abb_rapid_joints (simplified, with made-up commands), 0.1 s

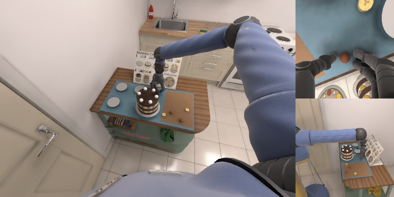R joints 92 28 -122 84 -60 4 108, 841 -205 855, 0 -1 -100, 78 63 0, 40, tips 0 -32 177, 15 30 178, -15 30 178. Torso joints 824. Base. Head -8 51. Camera 135 -16 1633, 62 -8 -78, -14 -99 0
MoveAbsJ [92.2,28.1,-121.8,84.1,-59.8,4.3,108.0], v10, fine, tool0;
g_MoveTo 40.0;
Set_thumb [0.0,-32.1,176.6];
Set_index [15.2,30.3,178.0];
Set_middle [-15.2,30.4,178.3];
Set_torso [824.1];
Set_base [0.0,0.0,0.0];
Set_head [-7.9,51.1];

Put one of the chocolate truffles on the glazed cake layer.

MoveAbsJ [92.0,28.1,-121.8,83.8,-59.7,4.4,107.8], v20, fine, tool0;
g_MoveTo 40.7;
Set_thumb [0.0,-32.4,176.7];
Set_index [15.2,30.7,178.1];
Set_middle [-15.2,31.0,178.2];
